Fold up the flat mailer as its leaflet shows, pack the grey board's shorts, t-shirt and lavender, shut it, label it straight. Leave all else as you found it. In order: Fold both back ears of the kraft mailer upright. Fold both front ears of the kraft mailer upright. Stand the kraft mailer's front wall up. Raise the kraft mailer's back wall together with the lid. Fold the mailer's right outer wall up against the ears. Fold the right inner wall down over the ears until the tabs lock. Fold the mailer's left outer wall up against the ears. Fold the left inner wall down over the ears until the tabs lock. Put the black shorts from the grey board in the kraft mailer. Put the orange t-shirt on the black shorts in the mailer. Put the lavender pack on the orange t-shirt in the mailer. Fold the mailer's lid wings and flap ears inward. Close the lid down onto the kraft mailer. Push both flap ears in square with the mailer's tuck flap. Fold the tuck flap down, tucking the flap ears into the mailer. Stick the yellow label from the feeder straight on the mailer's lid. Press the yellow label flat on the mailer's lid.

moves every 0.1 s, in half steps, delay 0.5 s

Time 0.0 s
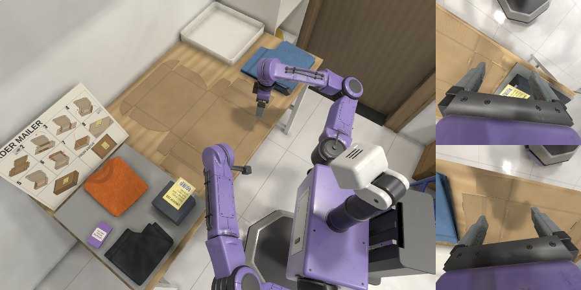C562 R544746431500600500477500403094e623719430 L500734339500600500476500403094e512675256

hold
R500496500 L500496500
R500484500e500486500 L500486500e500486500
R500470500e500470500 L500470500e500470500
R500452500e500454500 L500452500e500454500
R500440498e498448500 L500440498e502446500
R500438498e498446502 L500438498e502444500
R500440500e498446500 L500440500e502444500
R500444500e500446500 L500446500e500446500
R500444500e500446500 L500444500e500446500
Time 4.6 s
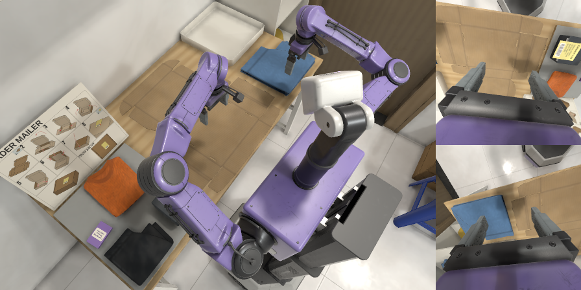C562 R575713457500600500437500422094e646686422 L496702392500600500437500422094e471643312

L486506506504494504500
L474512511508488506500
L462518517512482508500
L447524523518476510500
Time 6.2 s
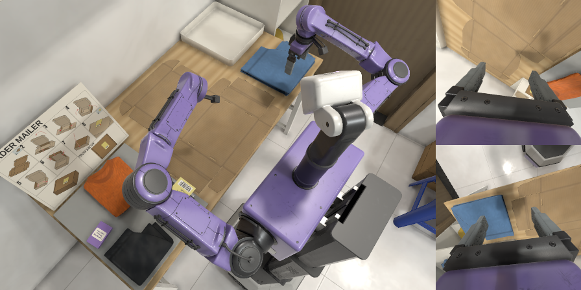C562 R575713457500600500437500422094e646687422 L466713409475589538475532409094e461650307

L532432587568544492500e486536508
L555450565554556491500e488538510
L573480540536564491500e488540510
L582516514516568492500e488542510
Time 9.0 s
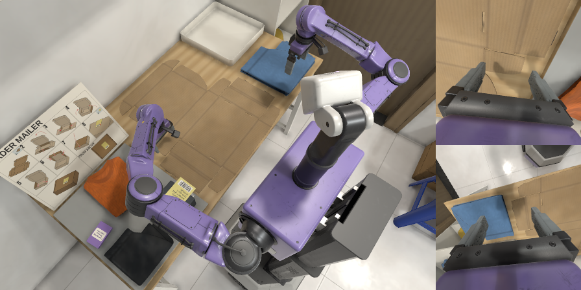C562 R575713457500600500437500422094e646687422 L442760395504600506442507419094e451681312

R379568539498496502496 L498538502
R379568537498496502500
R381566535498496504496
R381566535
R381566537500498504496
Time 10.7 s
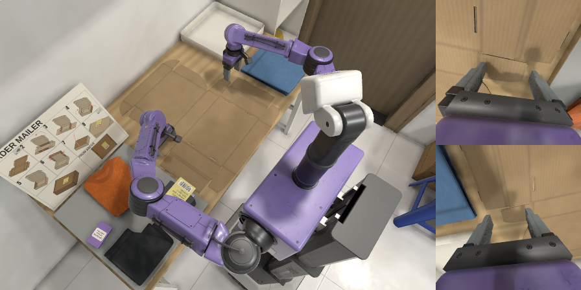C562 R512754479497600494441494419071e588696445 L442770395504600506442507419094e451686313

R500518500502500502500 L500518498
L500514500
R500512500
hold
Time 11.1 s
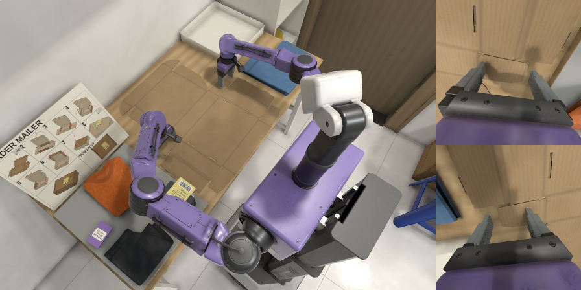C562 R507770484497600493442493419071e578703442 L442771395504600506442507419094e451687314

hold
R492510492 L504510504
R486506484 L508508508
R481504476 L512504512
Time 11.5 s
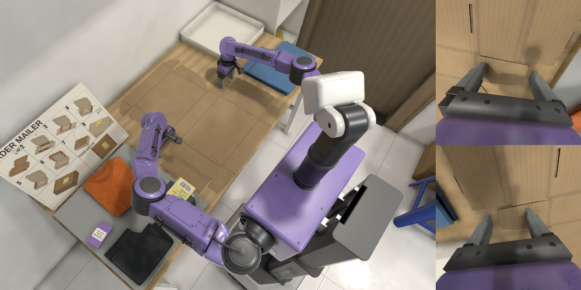C562 R507773484496600495442494419071e578704442 L442773395503600506442506419094e452688315

R475502471496500502497 L514502516
R482500480 L512502514
R488498490 L506498510
R492484492 L506484508
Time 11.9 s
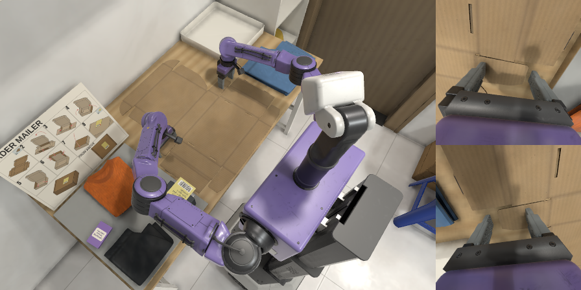C562 R507773484497600496442495419071e578704442 L442773395503600505442505419094e452688315

R492468492 L506468508
R490454488 L510454510e496484496
R490448484 L512448514
R486450480e506488502 L516450518
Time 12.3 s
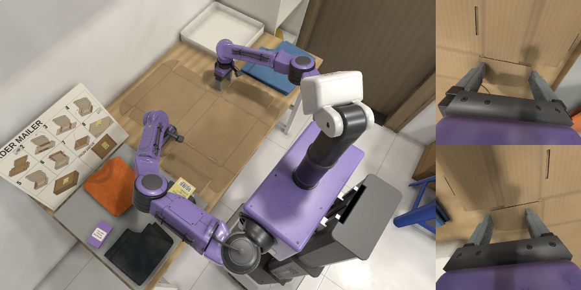C562 R504773481497600496442495419070e577704442 L444773396503600504442505419094e453688316

R484454478 L518452520
R481456476 L519456524
R479460474 L521458528
R477462469 L523462531
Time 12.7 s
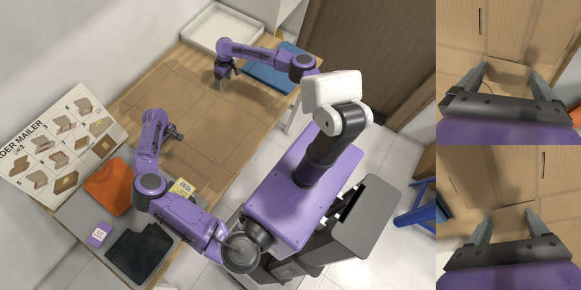C562 R504769481497600496442495419071e578702443 L444769396503600504442505418094e453685316

R479468474 L521466528
R500484502490498506500 L500482498508500492500
R523504537486500512500e514510502 L477502465514500488500e461506435
R539526557480500516500e518522500 L459526445518500486500e450518413
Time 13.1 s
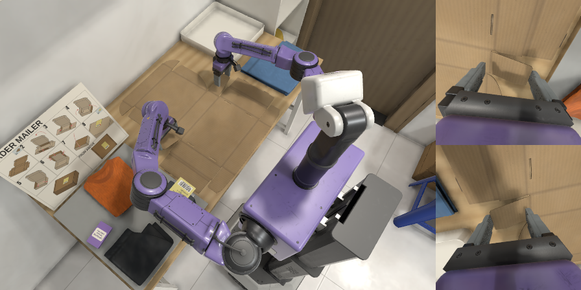C562 R502760478497600496442495419071e578699443 L445760399503600504442505418094e453681316

R537544553478500518500 L461546445518500488500e456530419
R525568533476500517500 L477570465516500490500e473542451
R510582512476500517500 L492584488512500492500e486552478
R492568490482500514500 L508568512510500492500
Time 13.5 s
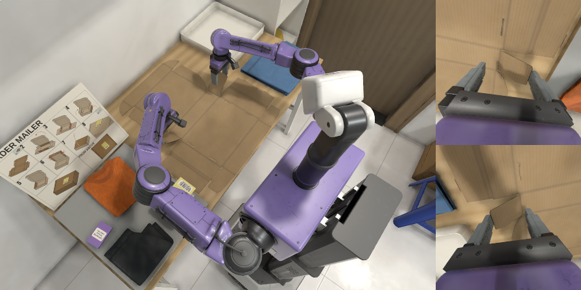C562 R500754475497600495442494419070e578696444 L448754402504600505442506419094e455679318

R479534474488500510500 L517534528508500494500
R477486465494500506500 L523488531506500496500
R479450466 L523452529504500498500
R477430465 L523432531504500498500
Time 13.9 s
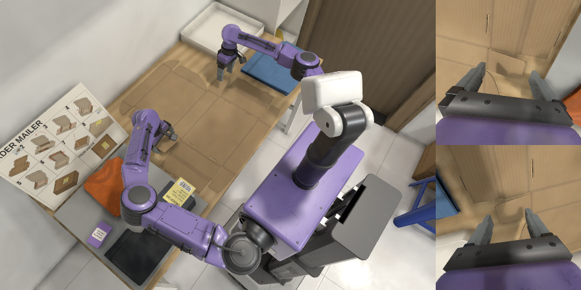C562 R505760483487597482444478421069e579701443 L442761393511598515443519420094e447683305

R471430459 L529428539506500496500e508474512
R465436451 L533434547508500494500e510484518
R463444445 L535440551510500492496
R457458439e492492500 L539452557510500492500
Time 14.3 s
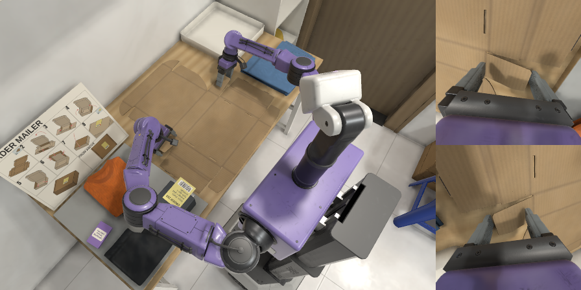C562 R503769480481594473445467423069e578705442 L444769397515597520444525421094e448688307

R455470435e486498498 L543468561508500494492
R453494433 L545492563
R453516433 L543518561502500498491
R455536437 L541542559
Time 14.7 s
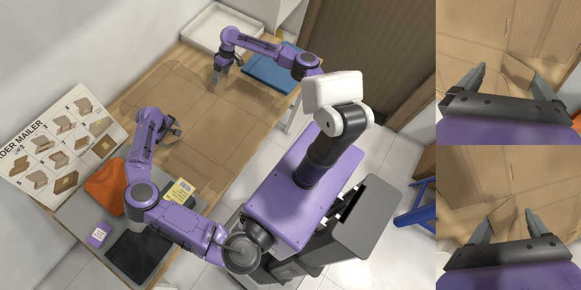C562 R498757474480594473445466423069e580700443 L448757403516596523445528422094e449684309

R457548443 L537552555502500500497
R461556447e474528489 L533558549e543548549
R467562453e476532487 L531560543
R477558463e482528490 L523556533
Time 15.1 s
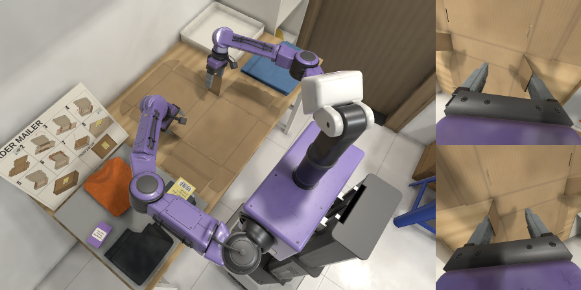C562 R491751463480594473445466423069e578699443 L455750412519594527446534423082e453683316

R484546478e486520492 L516548522
R492528488e494514494 L506530510
R498508498 L500510502
R510474512 L490474486
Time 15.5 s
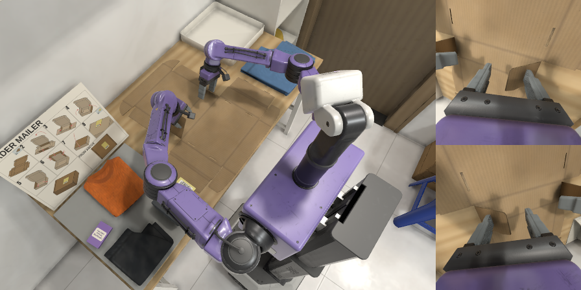C562 R483758453481594473445466423069e574702442 L462758422520594528446534423071e460688326

R519444528 L481444472
R529434543504500496500 L471434457496500504500
R533446545510500492500 L467446451488500508500
R533468543518500486500e508478506 L469470453480500514500
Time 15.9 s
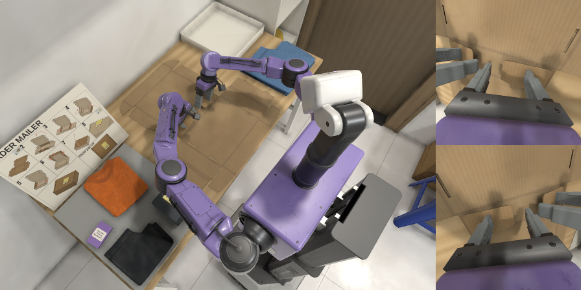C562 R480766448481594472445466423069e571706440 L466767427520594528446534423071e465695331

R533486535524500483500 L477486457474500515500
R554500507522500484500 L513500446476500515500e494472488
R583508478516500488500 L552504431484500510500
R609512458 L576510412490500508500
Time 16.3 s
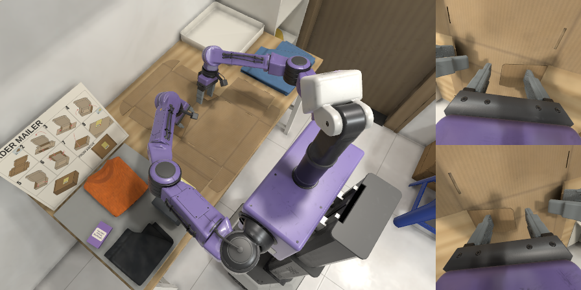C562 R483760452481594473445467423069e573703441 L463760423519594528446534423071e461689326

R619512455506500496500e620496509 L582512402494500504503
R623516465504500496500e618496501 L576516396494500504500
R625520477e616494493 L568520393494500502505e473464443
R624522483502500496500e614488485 L562522391494502502500e477470445
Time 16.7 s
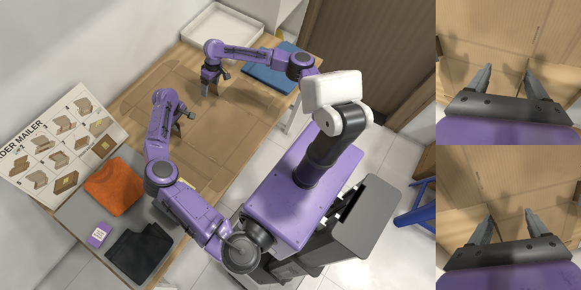C562 R489756458489598485443481420069e576699443 L459756415511598516444519420071e460683325

R626522485502500496500e613484476 L562522389494502502505e481472450
R626520485502500496500e609480470 L563520387494500502500e487470456
R626520485502500496500 L563520387494500502506e491472460
R624522485502500496500 L562524389e495476466
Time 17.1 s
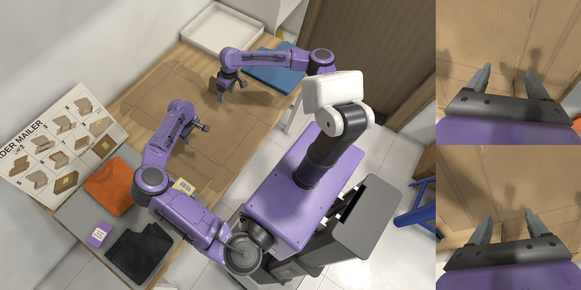C562 R508758451492599490443487419069e596698445 L472758399507599511443513419074e454675316

R622526483502500496500 L564526393496500502504e497480474
R620536481502500496500 L566534397e498488486
R611542478 L566540405496500500500e500498500
R576544482 L547540435
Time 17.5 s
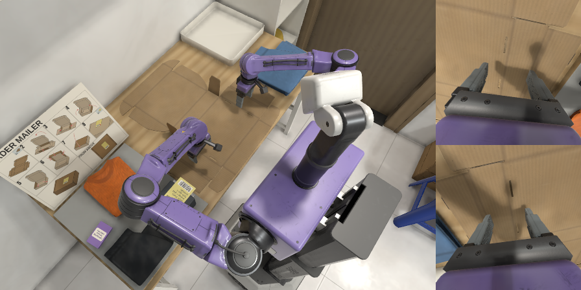C562 R530762448493599492442490419069e616695441 L483762381505599509442510419084e451669307

R538536489 L525536467
R510524496 L506524492
L500512500
hold
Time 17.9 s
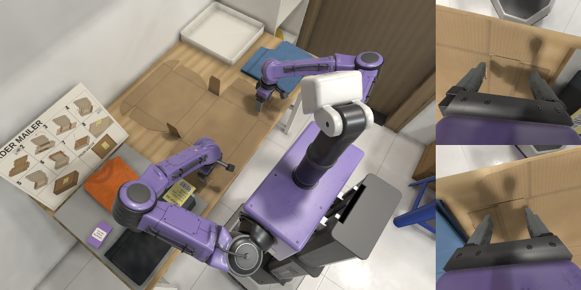C562 R551766445495600494442493419069e633690432 L494766362504600507442508419094e450666302

hold
R494502490 L504504506
R488502482 L508504510
R488502480 L514504514
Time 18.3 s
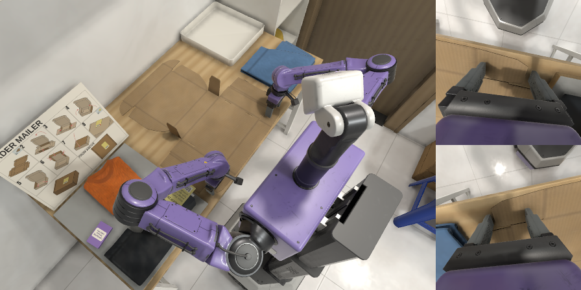C562 R561773443496600494442493419069e639687428 L500773354504600506442507419094e450667303

R492500488 L516502516
R496486496
R496468494 L510498512
R492454490 L508484512
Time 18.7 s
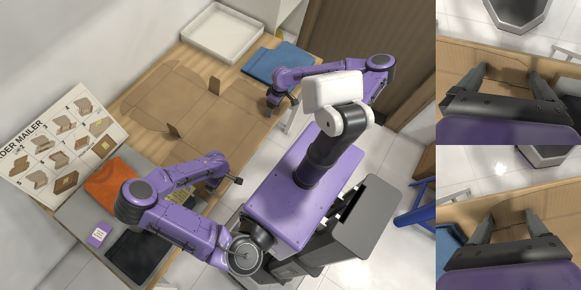C562 R561773443496600495442494419070e639688428 L500773354504600505442506418094e450667304

R488450486 L506468512e496488484
R486452480 L508454514e498480480
R485454476 L510450516e500478482
R481458474 L512450520e504476488
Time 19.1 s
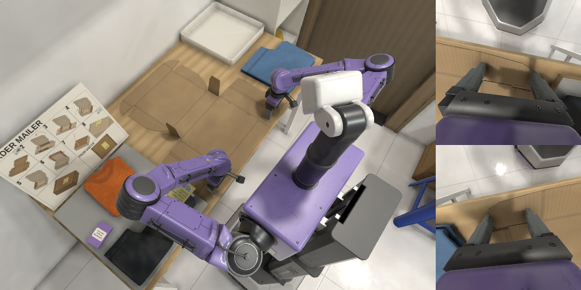C562 R560772441497600495442494419071e639688428 L501773355503600504442505418094e452667307

R479460472 L513452524e506478494
R477464467 L515454528e508480498
R479468472494498504500 L517458530e510482502
R500484500490498508500 L521460534e510484506
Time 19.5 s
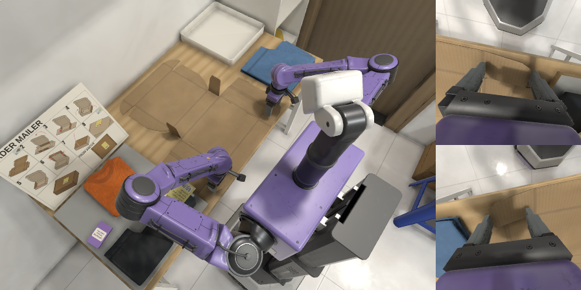C562 R559764440497600496442495419071e640687427 L502769355503600504442505418094e452665306

R523504535484498512500 L517466530506500496500e506490502
R537528557478500516500 L496480502512500494500e485500464
R539546557476500517500 L473496465516500490500e462512415
R523568535476500517500 L459522441518500488500e452530395
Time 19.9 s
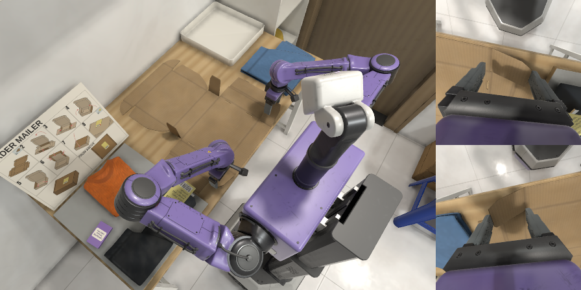C562 R557756437497600496442496419071e640686427 L503760358503600503442504418094e453660305

R508578508478500518500 L461546443516500488500e454544405
R490564486482500514500 L477572463514500490500e467560449
R481534474488500510500 L494584490510500492500e476564489
R477488469494500506500 L512568512510500492500
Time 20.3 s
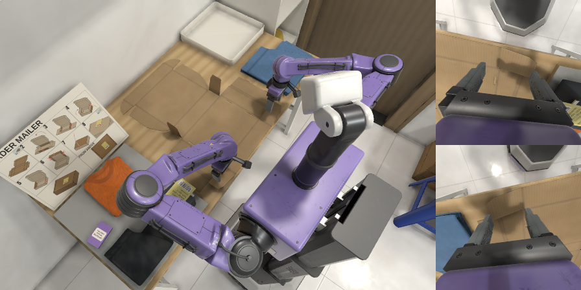C562 R559756440493599489443487419069e643685425 L506754362504600506443507418094e454658305

R477452467 L519536526508500494500
R475430463 L521488530508500496500
R473430457 L519452530
R467436451 L521432532504500498500
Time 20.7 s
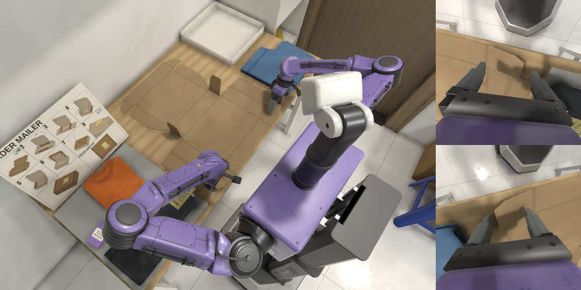C562 R561768443483595475445470422069e643686425 L499761353511598516444519420094e447665289

R463446447498500500500 L527430539506500496500e512468508
R457458439 L531434545508500494500e512478512
R453472435 L535440551508500492497e512486520
R452494431 L539452557508500494500e513486532
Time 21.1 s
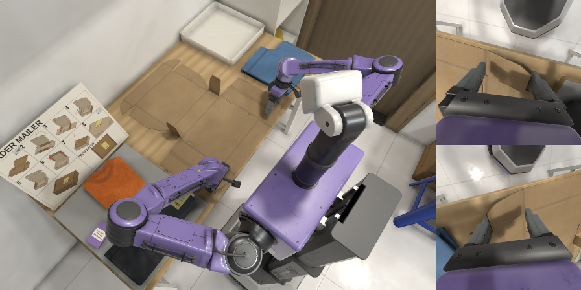C562 R557761437480594473446467423070e643686424 L502768356515597521444526421094e446669293

R451518433 L543466561508500494491
R455536437 L545492563
R459548441 L543516563502500498491
R463556447 L541540561e524528579
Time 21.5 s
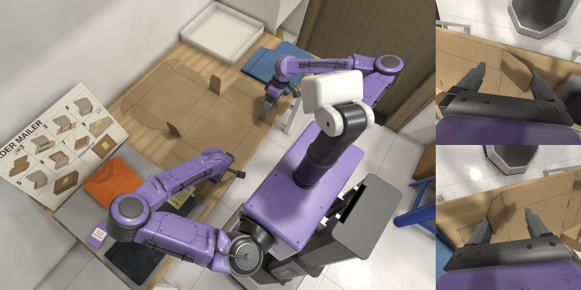C562 R551752429481594473445467423069e642686425 L506757362516596524445529422094e447665294

R467560453 L537552555502500498496
R475556463 L533558549
R485546476 L529560543
R492528488 L523556533
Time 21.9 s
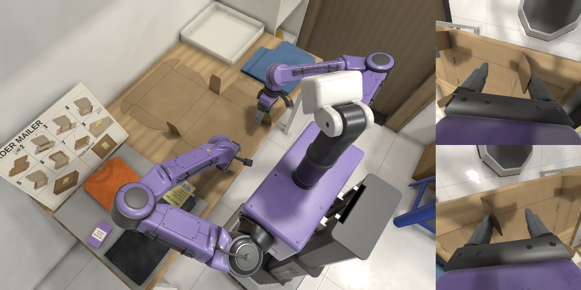C562 R543754418481594473445467423069e636688430 L513750372519594527446533423083e451663301

R500508498 L516546520e515532532
R510472512 L508530510e506524516
R519444528 L500508500e500510502
R529436543504500498500 L490474486e490482480
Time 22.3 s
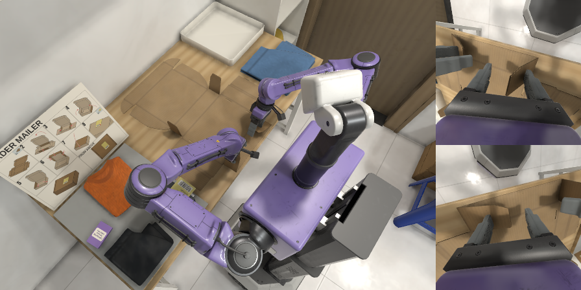C562 R537763409481594472446466423069e629692435 L520758382520594527446534423070e455668315

R533448547510500492500 L481444470e481464458
R531468545520500486500 L471436459496500504500e479456450
R525486537524500483500 L467448453490500508500
R515496524520500484500 L467470455480500514500
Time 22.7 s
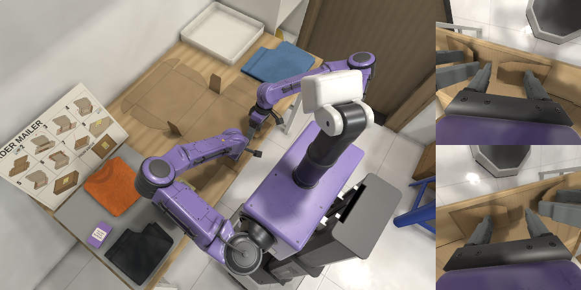C562 R537766408481594472446466423069e628693436 L523767386520594528446534423070e459673321

L473486461474500517500
R504500506 L483496474478502514500
R502500502
hold
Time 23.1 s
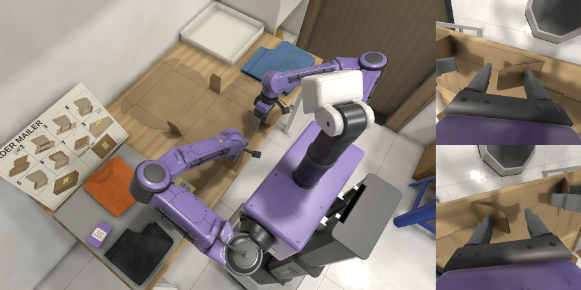C562 R542756416484596477444472422069e634690432 L521760382519594528446534423070e456669316

hold
hold
hold
R467502527504500498500 L488458500492504508500e508478494
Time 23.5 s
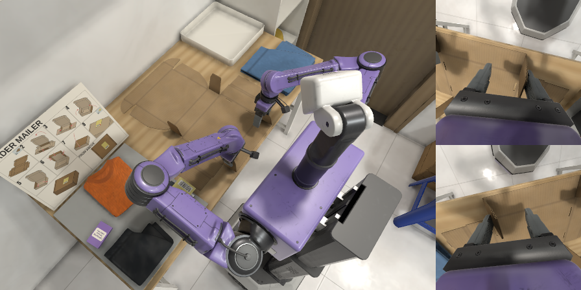C562 R544756419490598486443483420069e632690433 L516756376511598516444520420070e457662314

R435504551508496496495 L478420498486512512509e512460486
R411506558512478494500 L476414493486534514500e506468482
R411506544512458496493 L482444490490560512511e494494486
R424506520510438498500e411528530 L488474486494578508500e486518492
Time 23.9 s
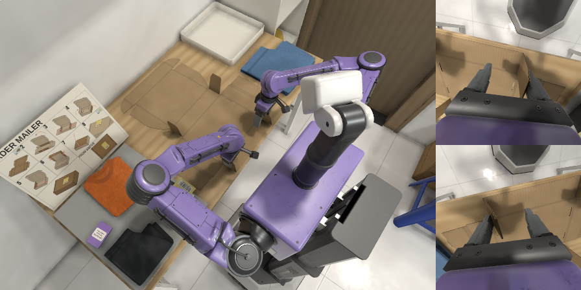C562 R544756419490598486443483420069e632690433 L515756375511598514443518420070e458662314

R438506501508428502496e428526520 L490488484498584506500e480528492
R452506487506424502500 L492496484498586506500e480532494
R458506483506424502496 L494500484500586506505e480534494
R460506481506424502500 L494502486500586506500e484534496
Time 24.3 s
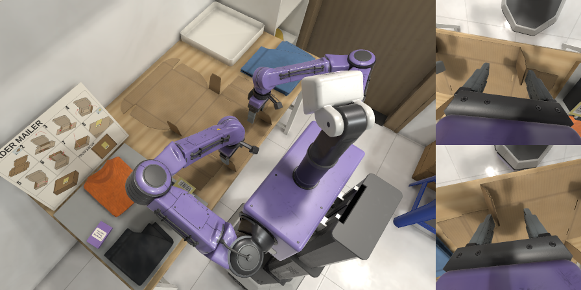C562 R536756425493599489445487417064e623693438 L513746375506599508437510423079e459657312

R460508481506422502496 L492502486500584504500e484532494
R458510479506422502500 L492504486498584504500e486534496
R456514477506424502497 L494510486498584504505e484538496
R455522471506424502500 L496532486498578504500
